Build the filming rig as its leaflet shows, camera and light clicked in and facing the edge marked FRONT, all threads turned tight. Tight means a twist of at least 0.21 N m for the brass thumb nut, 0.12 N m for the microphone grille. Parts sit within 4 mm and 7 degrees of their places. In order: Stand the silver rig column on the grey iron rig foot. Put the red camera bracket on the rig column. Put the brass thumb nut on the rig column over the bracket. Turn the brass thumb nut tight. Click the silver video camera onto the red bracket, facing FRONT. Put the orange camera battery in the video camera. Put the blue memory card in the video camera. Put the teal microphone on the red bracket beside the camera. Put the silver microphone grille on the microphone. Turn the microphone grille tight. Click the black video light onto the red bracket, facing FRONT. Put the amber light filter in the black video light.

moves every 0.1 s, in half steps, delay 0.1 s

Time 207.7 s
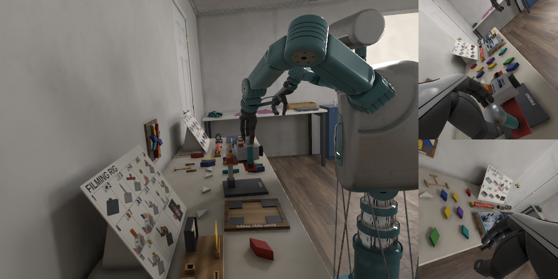C511 R588544605500600500445500584031t515524624i524569626m507570625e652503638 L534555508497600500526501403041t515481625i524425626m507425625e560481420

L501502499501442499500e506482511
L500500500501440499500e492508503
L497498503503436500500e479526505
L497498503504426501500e468538516
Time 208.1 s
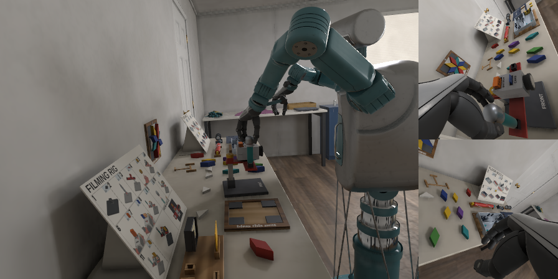C511 R589544605500600500445500584031t515524624i524569626m507570625e652503638 L534555508497600500564502423041t515481625i524425626m507425625e561477423

L499500501504410501500e459538541
L500500500503398500500
L499500501503394500500
L499500501503394500500
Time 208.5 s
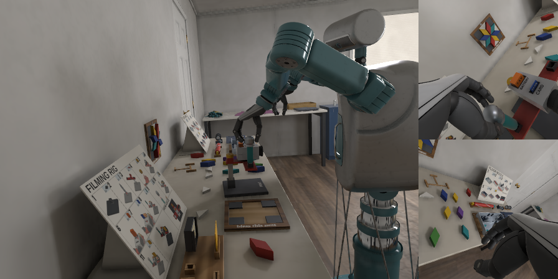C511 R588544605500600500445500584031t515524624i524569626m507570625e652503638 L534555508497600500598503480041t515481625i524425626m507425625e554482431

L500500500503394500500e493484603
L500500497503394500500
L501500499503394500500e502496588
L500500500503396500500e506498578
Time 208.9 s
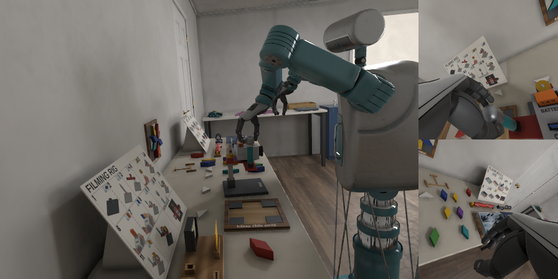C511 R589544605500600500445500584031t515524624i524569626m507570625e652503638 L534555508497600501584502555041t515481625i524425626m507425625e552479452

L499500501503396500500
L500500500503422500500
L500500500500466500500
L500500500500494500500
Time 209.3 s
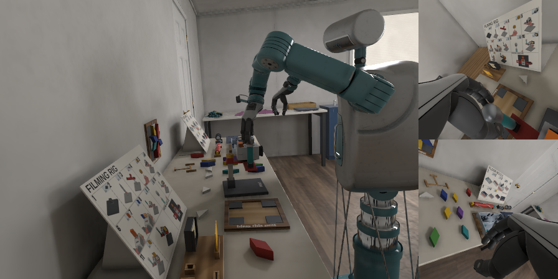C511 R588544605500600500445500584031t515524624i524569626m507570625e652503638 L534555508497600501535501594041t515481625i524425626m507425625e552481465

L500500500500500500500
L500500500t500498500i500501500m500501500
Lt500494500i500506500m500505500
L500498497
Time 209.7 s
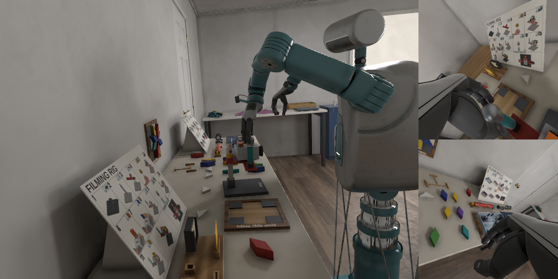C511 R588544605500600500445500584031t515524624i524569626m507570625e652503638 L534555508497600500534501594041t515481625i524425626m507425625e552481466

Lt500494500i500506500m500505500
Lt500495500i500506500m500506500
Lt500500499i500506500m500501500
L500502500t501495499i500502499m500502499
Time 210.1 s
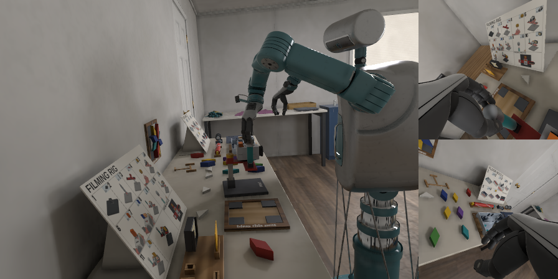C511 R588544605500600500445500584031t515524624i524569626m507570625e652503638 L534554508497600500534501594029t515476625i524433626m507431626e552481465

Lt501485496i499504498m499505497
Lt502482496i499505498m499507498
L500502500500528500500i499507498
L500502500497568500500t501486496e503484467
